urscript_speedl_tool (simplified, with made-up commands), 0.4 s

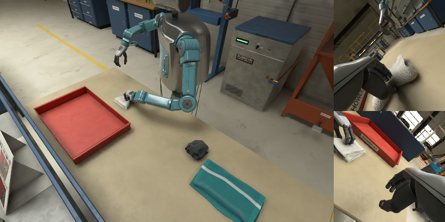R -344 723 1345, 0 100 0, -74 0 -67, 35, tips 15 22 124, 21 72 126, 4 72 125. L -251 836 1024, -26 93 27, 64 38 -67, 18, tips 17 -33 122, 21 -65 124, 4 -67 125. Base. Camera 1675, 0 67 74, 100 -1 0

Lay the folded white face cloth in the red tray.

right: speedl(in_tool([0.000, 0.000, 0.000, 0.00, 0.00, 0.00]), a=5)
right: rq_move(161)
right: set_thumb([0.000, 0.000, 0.000])
right: set_index([0.000, 0.000, 0.000])
right: set_middle([0.000, 0.000, 0.000])
left: speedl(in_tool([0.003, -0.007, -0.001, 0.07, 0.01, -0.01]), a=5)
left: rq_move(250)
left: set_thumb([0.000, -0.003, 0.001])
left: set_index([0.000, 0.006, 0.001])
left: set_middle([0.002, 0.005, 0.001])
set_base([0.000, 0.000, 0.000])
